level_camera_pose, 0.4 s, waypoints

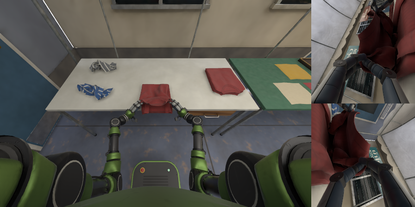R 124 649 467, -70 -41 59, 18 -89 -42, 0, tips 0 -6 145, 12 -2 145, -12 7 147. L -115 649 457, 69 -41 59, 17 89 42, 0, tips 0 6 145, 12 -1 145, -12 -6 147. Base. Head 0 55. Camera 1518, 0 82 57, 100 0 0
R531662367430459559518411458000t500500500i500500500m500500500 L471662364569459559517589542000t500500500i500500500m500500500 B500500500 E500500

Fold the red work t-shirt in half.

R531665364t500516492i500491495m500486493 L471665362t500469479i500522486m500527484 E500499
